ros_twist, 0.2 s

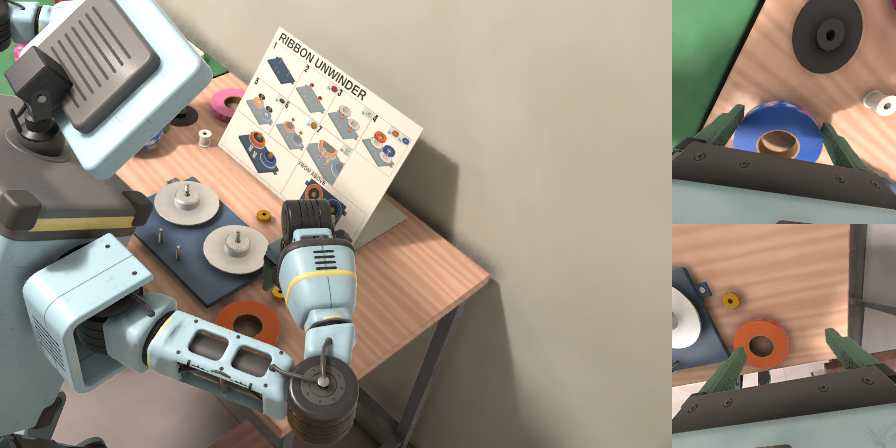R 387 -321 962, 0 0 -100, -1 -100 0, 110. L 535 323 898, 0 0 -100, 37 -93 0, 105. Base. Camera -331 -908 2054, 58 43 -69, 70 -70 15

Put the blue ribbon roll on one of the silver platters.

right_twist: {linear: {x: 0.000, y: 0.000, z: 0.000}, angular: {x: 0.00, y: 0.00, z: 0.00}}
right_gripper: {position: 0.110}
left_twist: {linear: {x: -0.006, y: -0.078, z: 0.169}, angular: {x: 0.00, y: 0.00, z: 0.00}}
left_gripper: {position: 0.095}
cmd_vel: {linear: {x: 0.000, y: 0.000}, angular: {z: 0.00}}
